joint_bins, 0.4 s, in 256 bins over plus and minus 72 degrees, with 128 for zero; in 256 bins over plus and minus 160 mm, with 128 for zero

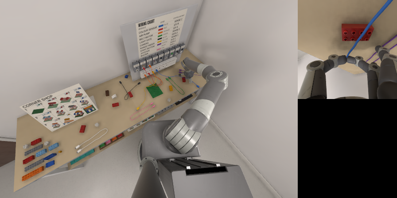R joints 49 87 56 65 -124 81 8, 695 -371 37, 1 -47 -88, 99 -12 7, 0, tips 0 -13 159, 30 91 178, 0 6 162, -30 91 178. Torso joints 855. Base. Head -4 62. Camera 5 152 925, 47 -3 -88, -7 -100 0

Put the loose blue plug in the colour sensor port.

122 132 127 115 131 129 124 0 128 128 128 128 130 127 128 128 128 128 130 127 129 128 128 128 128 128
